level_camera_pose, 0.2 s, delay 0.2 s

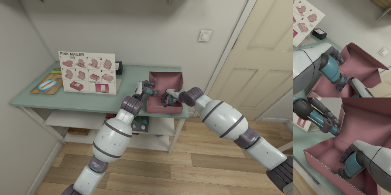R 127 658 561, -33 94 4, -21 -11 97, 23, tips 22 36 153, 29 80 155, 6 80 155. L 50 528 577, 78 42 47, 51 0 -86, 54, tips 22 -20 153, 29 -93 154, 6 -95 155. Base. Head 6 47. Camera 1484, 0 73 69, 100 0 0
R532664390467594504479489597023t500500500i500500500m500500500 L512632394578542547551500414054t500500500i500500500m500500500 B500500500 E500500

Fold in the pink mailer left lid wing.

R532668390467594503479489597027t493498500m500503502 L521630405567542561567501426054i501500501
